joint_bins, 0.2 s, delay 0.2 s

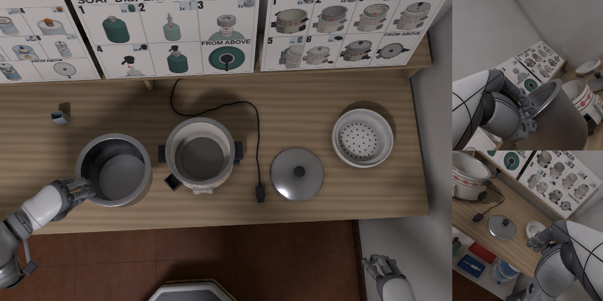R joints 35 147 -84 138 -8 5 113, 327 -502 1075, 0 0 -100, 100 0 0, 104, tips 9 -10 133, 25 112 135, 7 113 135, -11 113 131. L joints 44 76 -57 131 32 -19 48, 583 149 1062, 34 -42 -84, -55 64 -54, 0, tips 17 -43 133, 27 -59 135, 6 -59 135, -11 -46 60. Torso joints 735. Base. Camera 467 -174 2018, 21 -2 -98, -6 -100 0

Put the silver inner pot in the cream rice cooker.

128 128 128 128 128 128 128 255 128 128 128 128 128 128 128 128 128 128 128 128 143 104 125 122 127 107 132 1 128 128 128 128 128 128 128 128 128 128 128 128 128 128 128 128
